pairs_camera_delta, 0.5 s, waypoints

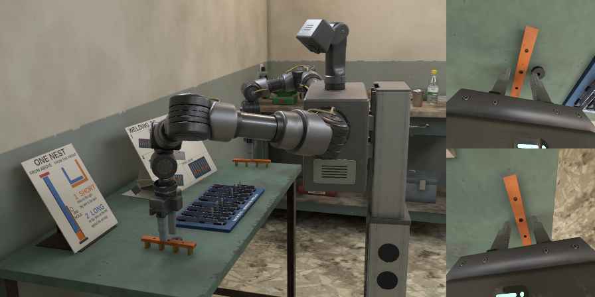R 125 29 2329, 3 97 25, 24 -25 94, 42. L -158 243 1516, 3 97 24, 38 -24 89, 42. Base. Camera 655, -3 -97 -24

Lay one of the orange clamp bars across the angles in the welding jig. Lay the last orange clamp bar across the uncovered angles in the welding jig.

R: position x=+0 y=+21 z=+6 rotation rx=+0.1 ry=+0.1 rz=+0.0 | L: position x=+0 y=+21 z=+5 | base forward=+0 left=+0 turn_left=+0.0
